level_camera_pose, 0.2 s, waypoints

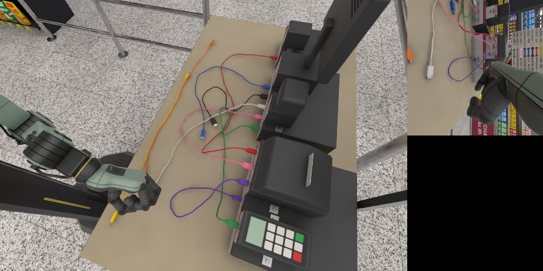R -195 550 60, 17 73 -66, 96 1 27, 8, tips 22 37 129, 23 76 130, 8 53 90, -13 48 79. Base. Camera 679, -4 89 46, 100 5 0
R451638265517573434596501527008t500500500i500500500m500500500r500500500 B500500500

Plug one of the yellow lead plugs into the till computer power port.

R434641265501576435600499500010t500500499
